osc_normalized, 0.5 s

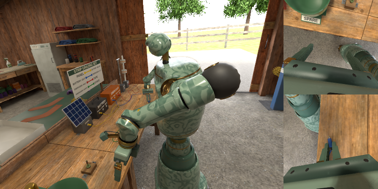R 194 -474 16, -1 50 -87, 100 -1 -1, 11. L 317 456 198, 23 -8 -97, -30 -95 1, 110. Base. Camera 203 870 669, 4 -92 -40, -100 0 -9

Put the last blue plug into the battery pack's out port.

[0.148, 0.063, 0.429, -0.010, 0.003, -0.228, 0.99, 0.000, 0.000, 0.000, 0.000, 0.000, 0.000, -1.00, 0.000, 0.000, 0.000]
